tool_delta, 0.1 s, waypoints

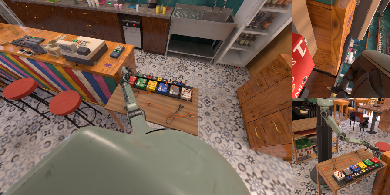R -147 687 781, 57 38 72, -77 -6 64, 0, tips 22 43 128, 24 68 131, 8 54 76, -13 51 67. Base. Head 38 57. Camera 817, 0 83 55, 100 0 0

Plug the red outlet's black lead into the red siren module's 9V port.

R527497511500500500501t500507497i501493497m500500500r500500501 B500500499 E499500
